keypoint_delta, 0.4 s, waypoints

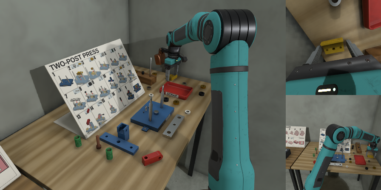R 179 517 1101, 0 100 0, -64 0 -77, 80. Camera 530, 1 51 86, 100 -1 0

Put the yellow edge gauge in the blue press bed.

R500500499465499458537500545
